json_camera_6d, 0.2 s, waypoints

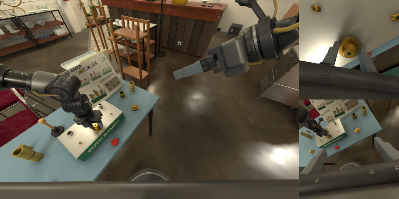R 115 -87 294, -58 10 81, 71 -42 56, 110. L -294 148 583, 0 64 77, 99 -10 8, 44. Base. Camera 649, 0 -65 -76
{"right": {"position": [0.115, -0.087, 0.294], "rotation": [-0.398, -0.901, -0.172, 0.710, -0.422, 0.564], "gripper": 0.110}, "left": {"position": [-0.294, 0.148, 0.583], "rotation": [-0.125, -0.760, 0.638, 0.992, -0.098, 0.078], "gripper": 0.044}, "base": [0.000, 0.000, 0.000]}

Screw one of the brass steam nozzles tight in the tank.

{"right": {"position": [0.116, -0.086, 0.294], "rotation": [-0.398, -0.901, -0.172, 0.710, -0.421, 0.565], "gripper": 0.110}, "left": {"position": [-0.293, 0.149, 0.582], "rotation": [0.746, -0.508, 0.431, 0.666, 0.572, -0.479], "gripper": 0.034}, "base": [-0.001, 0.000, 0.001]}
